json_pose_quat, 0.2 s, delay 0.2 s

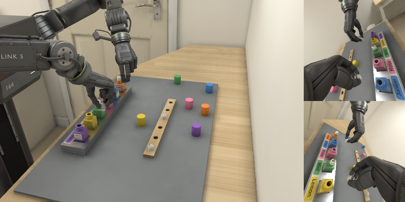R 465 -89 121, 1 0 -100, 57 82 1, 9, tips 13 29 104, 20 50 105, 5 50 105, -8 35 48, -18 34 43. L 465 86 121, 1 0 -100, -56 83 -1, 9, tips 13 -29 104, 20 -50 105, 5 -50 106, -8 -35 47, -18 -35 43. Base. Camera 786 -661 499, -25 83 -51, 96 27 -3
{"right": {"position": [0.465, -0.089, 0.121], "rotation": [0.006, 0.296, 0.955, 0.003], "gripper": 0.009, "thumb": [0.013, 0.029, 0.104], "index": [0.020, 0.050, 0.105], "middle": [0.005, 0.050, 0.105], "ring": [-0.008, 0.035, 0.048], "little": [-0.018, 0.034, 0.043]}, "left": {"position": [0.465, 0.086, 0.121], "rotation": [0.005, -0.296, 0.955, -0.002], "gripper": 0.009, "thumb": [0.013, -0.029, 0.104], "index": [0.020, -0.050, 0.105], "middle": [0.005, -0.050, 0.106], "ring": [-0.008, -0.035, 0.047], "little": [-0.018, -0.035, 0.043]}, "base": [0.000, 0.000, 0.000]}

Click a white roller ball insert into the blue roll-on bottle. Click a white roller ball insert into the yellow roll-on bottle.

{"right": {"position": [0.419, -0.092, 0.112], "rotation": [-0.002, 0.259, 0.966, 0.000], "gripper": 0.000, "thumb": [0.014, 0.040, 0.101], "index": [0.019, 0.044, 0.103], "middle": [0.005, 0.045, 0.102], "ring": [-0.009, 0.036, 0.047], "little": [-0.018, 0.035, 0.042]}, "left": {"position": [0.419, 0.089, 0.112], "rotation": [0.000, -0.258, 0.966, 0.000], "gripper": 0.000, "thumb": [0.013, -0.041, 0.100], "index": [0.019, -0.045, 0.103], "middle": [0.005, -0.043, 0.102]}}
